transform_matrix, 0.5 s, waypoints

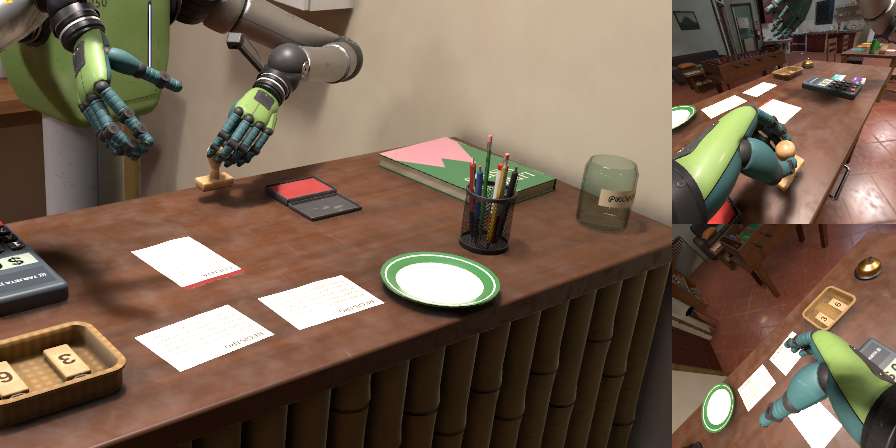R 542 -275 260, 61 59 -54, 43 -81 -40, 96, tips 15 -12 123, 21 106 124, 4 106 125, -13 107 122, -28 104 102. L 348 16 88, -26 -55 -79, -70 67 -24, 24, tips 15 -28 124, 21 -66 125, 4 -67 125, -12 -62 122, -28 -64 109. Camera 1474 -1067 644, -57 72 -40, 76 64 8
right matrix: 0.667 0.433 0.607 0.542 -0.008 -0.810 0.586 -0.275 0.745 -0.396 -0.537 0.260; gripper: 0.096; thumb: 0.015 -0.012 0.123; index: 0.021 0.106 0.124; middle: 0.004 0.106 0.125; ring: -0.013 0.107 0.122; little: -0.028 0.104 0.102
left matrix: -0.665 -0.700 -0.261 0.348 -0.494 0.674 -0.549 0.016 0.561 -0.236 -0.794 0.088; gripper: 0.024; thumb: 0.015 -0.028 0.124; index: 0.021 -0.066 0.125; middle: 0.004 -0.067 0.125; ring: -0.012 -0.062 0.122; little: -0.028 -0.064 0.109

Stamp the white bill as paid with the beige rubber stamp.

left matrix: -0.669 -0.695 -0.264 0.406 -0.490 0.679 -0.547 0.108 0.559 -0.237 -0.794 0.123; gripper: 0.009; thumb: 0.016 -0.043 0.119; index: 0.021 -0.058 0.123; middle: 0.004 -0.062 0.123; little: -0.028 -0.065 0.109
